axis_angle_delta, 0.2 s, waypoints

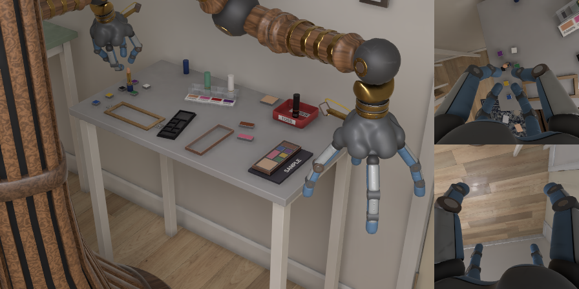R 495 -579 236, 3 0 -100, 88 -48 3, 195, tips 0 -110 179, 109 0 179, 0 109 179, -109 0 179. L 328 452 131, 27 26 -93, 84 -54 9, 36, tips 0 28 179, 28 0 179, 0 -27 179, -28 0 179. Camera -215 -1402 1017, 36 76 -54, 90 -44 -2

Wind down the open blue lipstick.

right position: 0.0 0.0 0.0
left position: 0.5 0.5 -0.2; rotation: -0.71 0.71 0.01 1.5; gripper: 2.6; thumb: 0.0 -0.5 0.0; index: -0.5 0.0 0.0; middle: 0.0 0.5 0.0; ring: 0.5 0.0 0.0
